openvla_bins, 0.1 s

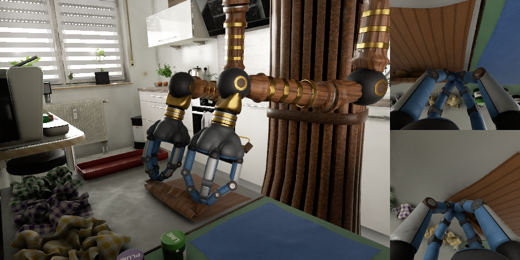R -110 139 796, -25 97 -1, 59 15 -79, 3, tips 0 -13 175, 9 -1 173, 0 10 173, -12 1 174. L 21 163 638, -26 97 -2, 96 25 -13, 8, tips 0 14 176, 12 1 175, -2 -14 175, -9 1 174. Base. Camera 1100, -5 -97 -22

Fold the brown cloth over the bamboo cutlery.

129 130 129 124 127 133 0 128 128 128 128 128 128 128 128 128 128 128 128 129 130 129 125 127 132 22 128 127 128 128 128 128 128 128 128 129 128 128 128 128 128
